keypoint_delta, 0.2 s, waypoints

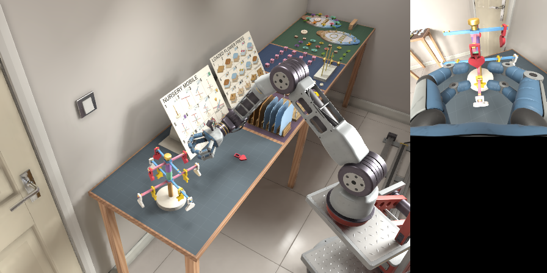R -47 1064 1152, -75 31 -58, -60 6 80, 29, tips 18 -23 131, 18 22 131, -18 22 130, -18 -22 131. Base. Camera 2047, 0 64 76, 100 0 0

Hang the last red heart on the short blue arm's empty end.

R515508539516541507525558510t500499500i500501500m500500500r500500500 B500500500
